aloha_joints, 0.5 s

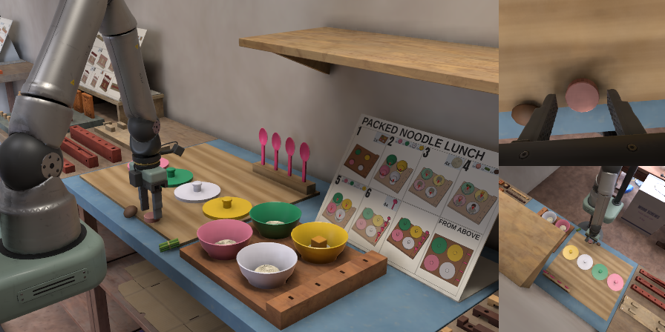R joints -25 30 1 135 -3 15 29, 356 155 37, 0 0 -100, 1 -100 0, 56. Torso joints 500. Base. Camera -239 -1023 650, 57 74 -36, 79 -62 -2
[-0.435, 0.529, 0.023, 2.354, -0.052, 0.265, 0.500, 0.51, 0.500, 0.000, 0.000, 0.000]

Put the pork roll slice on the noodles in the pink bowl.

[-0.441, 0.566, 0.018, 2.351, -0.054, 0.230, 0.502, 0.51, 0.500, 0.000, 0.000, 0.000]
